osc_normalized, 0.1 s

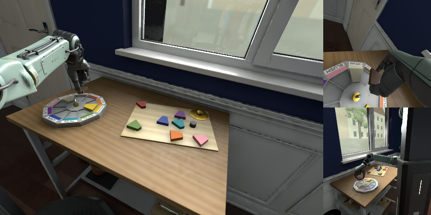R 198 426 92, 0 -1 -100, 13 99 -1, 29, tips 19 22 148, 20 88 150, 8 53 76, -14 51 67. Camera 295 -327 440, 37 76 -54, 92 -37 10

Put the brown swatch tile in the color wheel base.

[-0.024, 0.015, 0.000, 0.001, 0.000, -0.004, 0.75, 0.000, 0.000, 0.000, 0.000, 0.000, 0.000, 0.000, 0.000, 0.000, 0.000, 0.000, 0.000]
